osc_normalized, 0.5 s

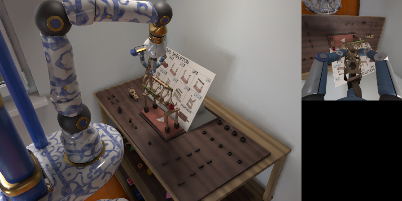R 411 -1 385, 7 37 -93, 60 72 34, 33, tips 0 -23 146, 22 12 146, -21 13 146. Base. Camera -118 -703 833, 48 66 -57, 78 -62 -6

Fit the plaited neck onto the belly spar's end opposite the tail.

[0.327, -0.344, -0.160, 0.002, -0.009, 0.002, 0.75, 0.000, 0.000, 0.000, 0.000, 0.000, 0.000, 0.000, 0.000, 0.000, 0.000, 0.000, 0.000]
